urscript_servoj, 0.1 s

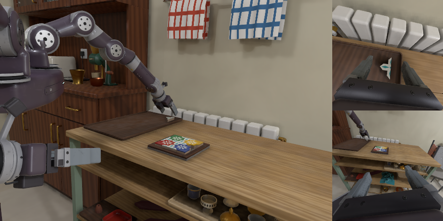R joints 84 72 -7 127 -125 -68 154, 247 -330 910, 70 66 -26, 71 -64 28, 94. L joints 26 65 48 20 112 -12 79, 623 510 809, 51 47 -72, 67 -74 0, 81. Torso joints 734. Base. Camera 324 -826 1120, 20 95 -22, 98 -20 4
servoj([1.4680, 1.2598, -0.1306, 2.2096, -2.1740, -1.1899, 2.6804]) # right
rq_move(0) # right
servoj([0.4528, 1.1348, 0.8412, 0.3418, 1.9608, -0.2124, 1.3820]) # left
rq_move(35) # left
set_torso([0.734])
set_base([0.000, 0.000, 0.0000])

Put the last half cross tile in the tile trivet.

servoj([0.4531, 1.1489, 0.8307, 0.3376, 1.9625, -0.2158, 1.3830]) # left
